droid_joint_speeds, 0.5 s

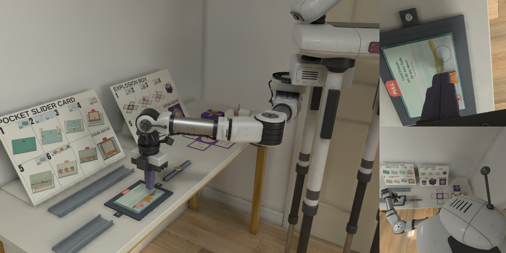R joints -84 93 88 78 88 92 115, 671 422 856, 1 0 -100, -94 33 0, 0. Torso joints 560. Base. Camera 356 1326 1451, 19 -91 -38, -98 -21 1

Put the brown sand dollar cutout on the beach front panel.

[-0.16, 0.04, -0.05, 0.81, -0.07, -0.01, -0.64, 0.59, 0.000, 0.000, 0.000, 0.000]
